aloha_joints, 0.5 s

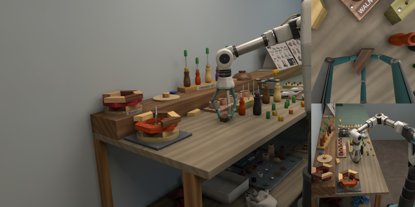R joints 98 70 -113 96 -93 73 19, 481 -395 17, 1 -5 -100, -99 -15 0, 45, tips 0 -29 200, 25 15 199, -24 15 199. Torso joints 380. Base. Camera -88 833 403, 62 -75 -22, -78 -62 -7
[1.703, 1.219, -1.981, 1.684, -1.630, 1.276, 0.329, 0.26, 0.000, -0.029, 0.200, 0.025, 0.015, 0.199, -0.024, 0.015, 0.199, 0.380, 0.000, 0.000, 0.000]

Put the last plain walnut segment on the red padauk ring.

[1.703, 1.219, -1.981, 1.684, -1.630, 1.276, 0.329, 0.16, 0.000, -0.022, 0.198, 0.016, 0.010, 0.197, -0.015, 0.009, 0.198, 0.380, 0.000, 0.000, 0.000]
